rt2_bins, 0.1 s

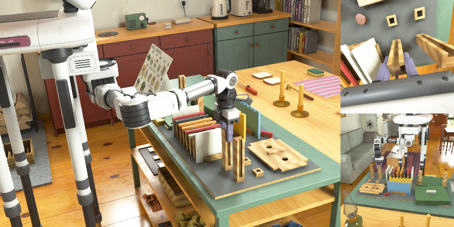R 665 -215 150, 1 0 -100, 15 -99 0, 30. Base. Camera 236 -1453 807, 16 91 -39, 98 -21 -7

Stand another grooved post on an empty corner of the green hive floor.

0 128 128 128 128 128 128 212 128 128 128
